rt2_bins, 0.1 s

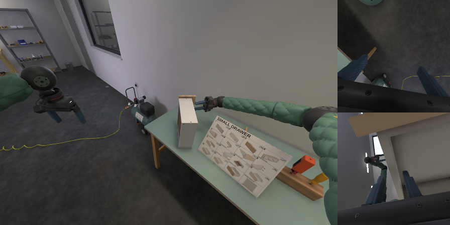R 846 -200 303, -26 97 -1, 6 0 -100, 40. L 565 462 423, 2 0 -100, 5 100 0, 110. Base. Camera 149 2 802, 78 0 -62, 0 -100 0

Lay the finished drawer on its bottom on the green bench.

0 128 128 128 128 128 128 163 127 130 128 128 129 130 0 128 128 128
